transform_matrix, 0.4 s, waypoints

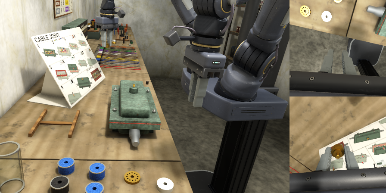R 547 -213 220, -1 0 -100, 72 69 0, 27. L 392 435 217, 0 0 -100, 0 -100 0, 18. Base. Camera 655 908 427, -25 -89 -38, -97 24 9
right matrix: -0.689 0.724 -0.005 0.547 0.724 0.689 -0.001 -0.213 0.003 -0.004 -1.000 0.220; gripper: 0.027
left matrix: 1.000 -0.001 -0.002 0.392 -0.001 -1.000 -0.001 0.435 -0.002 0.001 -1.000 0.217; gripper: 0.018
base: 0.000 0.000 0.000

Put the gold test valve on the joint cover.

right matrix: -0.950 0.313 -0.001 0.525 0.313 0.950 -0.002 -0.111 0.000 -0.003 -1.000 0.219; gripper: 0.015
left matrix: 1.000 -0.001 -0.002 0.392 -0.001 -1.000 0.000 0.435 -0.002 0.000 -1.000 0.217
